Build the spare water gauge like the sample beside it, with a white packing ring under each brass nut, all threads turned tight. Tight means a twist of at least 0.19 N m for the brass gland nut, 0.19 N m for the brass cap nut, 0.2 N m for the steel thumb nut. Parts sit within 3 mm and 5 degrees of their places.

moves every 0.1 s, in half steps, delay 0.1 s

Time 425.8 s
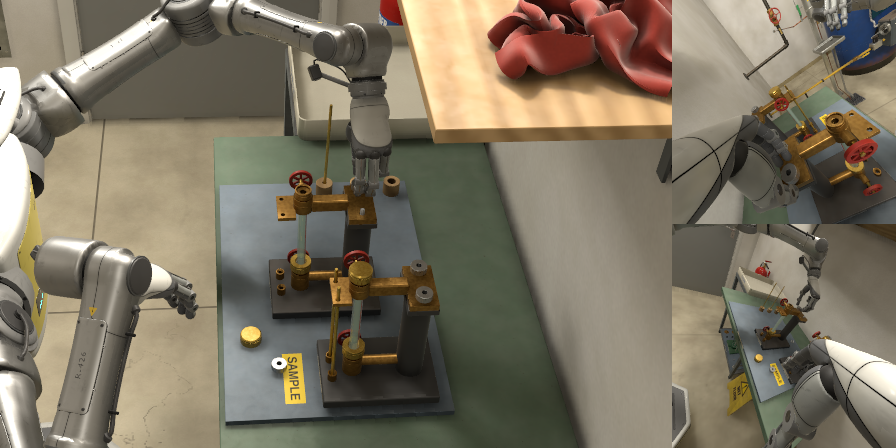C543 R445790508500600500570500571104t509490633i525612635m507613635r489613631e425786418 L526799603500600501474499597034t514474634i525424635m507425636r489456571e447756671

L496498500499404498500e444420500
L498498501499404498500
L497498499499404498500
L496498500499402498500
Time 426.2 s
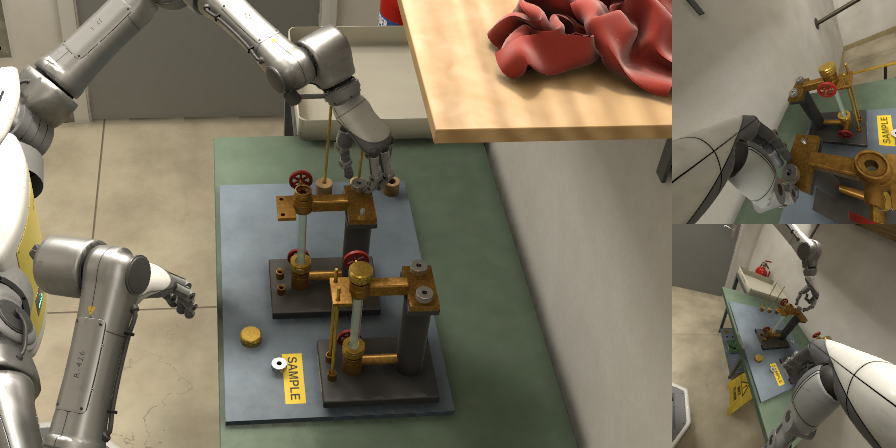C543 R445790508500600500570500571104t509490633i525612635m507613635r489613631e425786418 L526798603499600500417499556033t514474634i525424635m507425636r489456571e436739671

L496498500501402497500e490438423
L498498501501402497500
L498496501502404499500e514462400
L499498503502402499500
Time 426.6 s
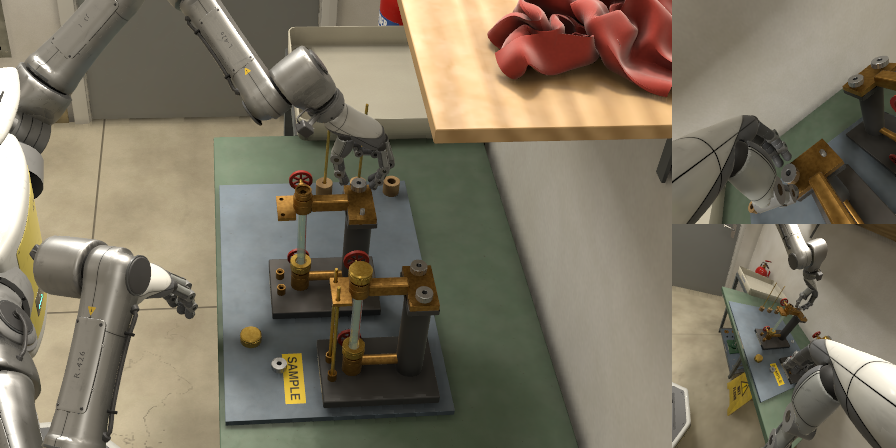C543 R445790507500600500570500571104t509490633i525612635m507613635r489613631e425786418 L526798603500600499401499487033t514474634i525424635m507425636r489456571e433726656

L499498503503402498500
L498498501503402501500e531500385
L497498502503402501500
L496500500503408501500
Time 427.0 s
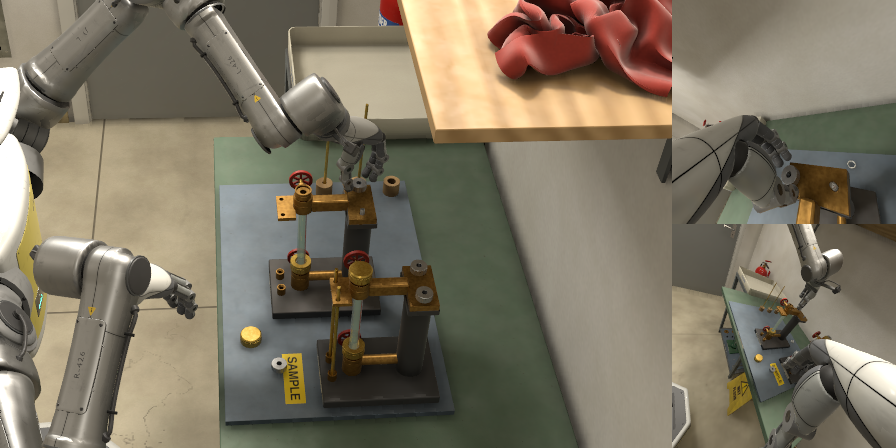C543 R445790507500600500570500571104t509490633i525612635m507613635r489613631e425786418 L526799603500600499435499424033t514474634i525424635m507425636r489456571e437722635

L496510500503422501500
L496512500503442501500
L497508502501470502500e519524461
Le508510482
